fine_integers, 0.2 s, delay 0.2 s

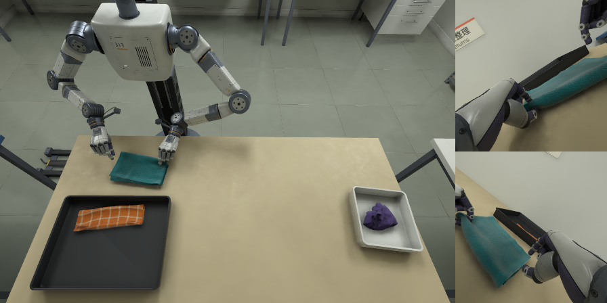R 437 -139 70, 45 23 -87, 83 26 50, 13, tips 15 27 124, 15 67 125, 7 43 74, -10 40 66, -21 39 59. L 444 83 18, 60 -23 -76, -75 14 -64, 0, tips 16 -38 123, 16 -61 125, 6 -45 63, -10 -43 56, -22 -42 51. Base. Camera 1000 383 992, -54 1 -84, 0 100 2
43739,-13894,7035,16458,22945,6740,1308,1499,2686,12418,1541,6678,12531,656,4310,7371,-1023,4032,6589,-2117,3937,5920,44365,8300,1830,-16568,20808,-8441,0,1636,-3807,12256,1574,-6118,12523,638,-4490,6255,-1001,-4290,5592,-2174,-4186,5081,0,0,0

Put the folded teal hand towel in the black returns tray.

45675,-14965,6907,12787,25398,7596,1365,1504,2613,12483,1535,6706,12591,647,4333,7329,-1031,4021,6609,-2146,3951,5873,44377,8297,1796,-16566,20808,-8440,17,1634,-4890,11860,1842,-4421,11919,632,-4420,6331,-1008,-4254,5594,-2105,-4103,5140,0,2,0
